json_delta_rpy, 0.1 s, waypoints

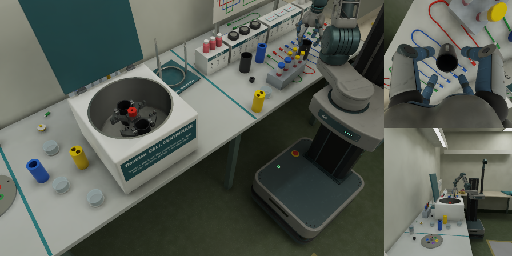R -232 -413 115, 0 0 -100, 0 -100 0, 85, tips 0 -52 157, 52 0 157, 0 52 157, -51 0 157. Base. Camera 1082 302 1053, -39 -51 -77, -79 62 -1

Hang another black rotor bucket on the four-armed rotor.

{"arm": {"position": {"x": 0.0, "y": -0.1, "z": -1.1}, "rotation": {"roll": 0.2, "pitch": 0.0, "yaw": 0.3}, "grip": 0.49, "thumb": {"thumb_x": 0.0, "thumb_y": 5.0, "thumb_z": 0.0}, "index": {"index_x": -5.0, "index_y": 0.0, "index_z": 0.0}, "middle": {"middle_x": 0.0, "middle_y": -5.0, "middle_z": 0.0}, "ring": {"ring_x": 5.0, "ring_y": 0.0, "ring_z": 0.0}}, "base": {"forward": 0.4, "left": 0.0, "turn_left": 0.0}}
